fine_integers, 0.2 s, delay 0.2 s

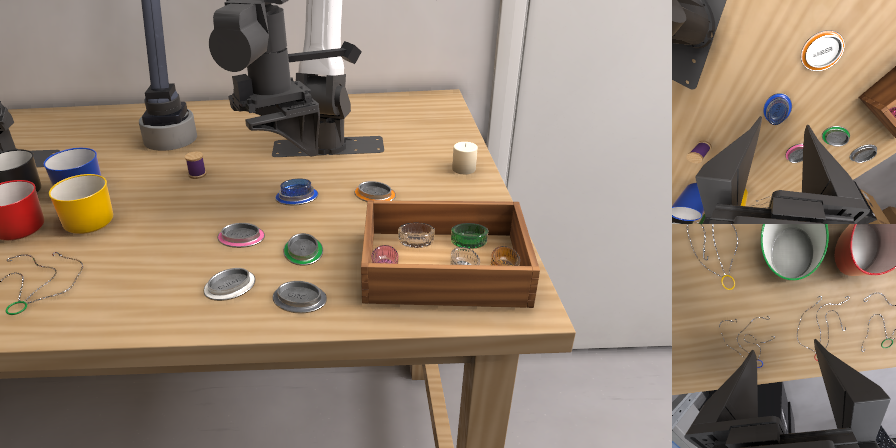R 398 -298 116, -7 0 -100, -3 100 0, 75. L 233 274 92, 2 1 -100, 92 39 3, 56. Camera 1054 337 475, -84 -3 -54, 0 100 -5
39808,-29751,11590,392,-30695,-27,7500,23279,27429,9227,17230,26120,377,5571

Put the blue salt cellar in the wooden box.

39808,-29752,11590,392,-30694,-27,7500,23630,25582,6307,19636,24433,444,5571
